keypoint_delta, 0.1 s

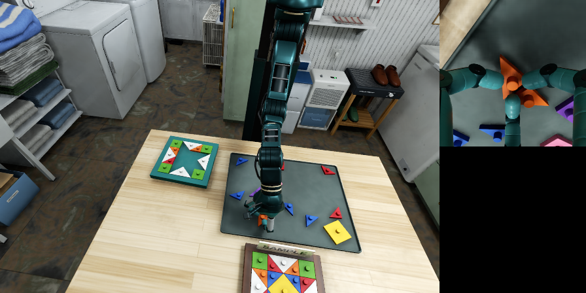R 175 715 340, 0 100 0, -11 0 99, 24, tips 0 -20 137, 18 10 136, -17 10 136. Base. Camera 732, 3 73 69, 100 -4 0

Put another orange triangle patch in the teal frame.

R500504500499500499500500499t500500500i500500500m500500500 B500500500
